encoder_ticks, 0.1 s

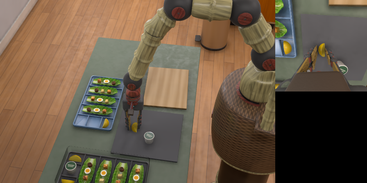R joints -15 33 45 83 -1 19 88, 541 135 891, 0 0 -100, -96 -29 0, 32. Torso joints 422. Base. Camera 47 1314 2316, 27 -67 -69, -93 -37 -1
1880,2423,2555,2998,2042,2263,3051,32,422,0,0,2048

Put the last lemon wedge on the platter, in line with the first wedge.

1880,2425,2554,2996,2041,2265,3057,16,422,0,0,2048
